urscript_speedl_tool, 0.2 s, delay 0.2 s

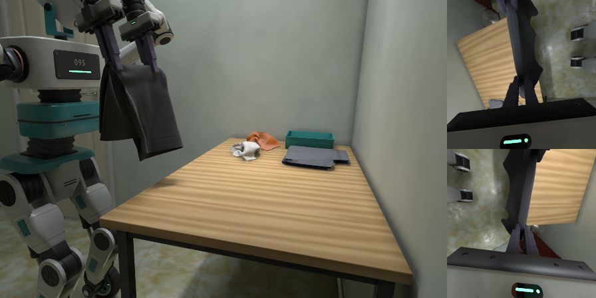R -298 -33 844, 28 95 -12, 88 -31 -37, 10. L -233 -32 999, 28 95 -12, -88 31 37, 13. Base. Camera 1120, 0 22 98, 100 -2 0

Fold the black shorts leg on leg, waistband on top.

speedl(in_tool([0.001, -0.002, 0.002, 0.00, 0.00, 0.00]), a=5) # right
rq_move(245) # right
speedl(in_tool([0.000, 0.000, 0.000, 0.00, 0.00, 0.00]), a=5) # left
rq_move(241) # left
set_base([0.001, 0.000, 0.50])
